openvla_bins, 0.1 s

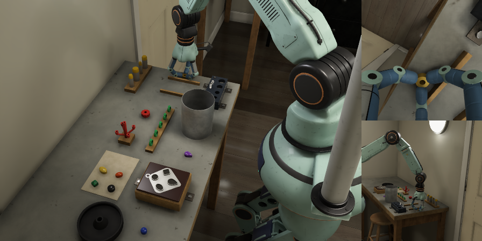R 15 -169 1300, -1 72 69, -30 66 -69, 16, tips 0 -16 133, 14 8 133, -14 8 133. Base. Camera 783, 1 -72 -69

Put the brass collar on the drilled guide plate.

128 125 125 128 128 128 0 128 130 127 126 126 126 130 126 126 128 128 128
